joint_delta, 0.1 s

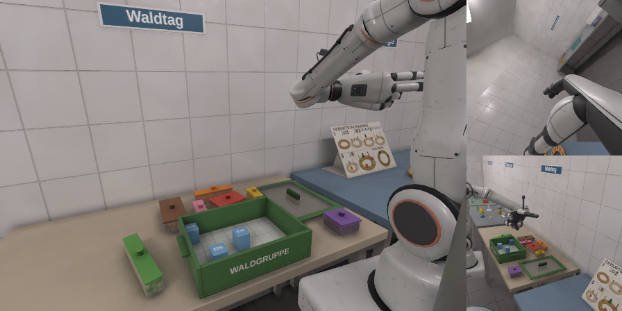R joints 2 0 116 -137 143 160, 406 -293 1359, 21 -97 9, -97 -22 -10, 136, tips 21 -15 175, 33 147 177, 9 149 178, -14 57 94, -30 56 85. Torso joints 536. Base. Camera -151 418 1329, 92 -27 -27, -29 -96 -3

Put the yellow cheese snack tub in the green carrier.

R498503499522476474485t500512502i501489501m500488500r500500500l501500500
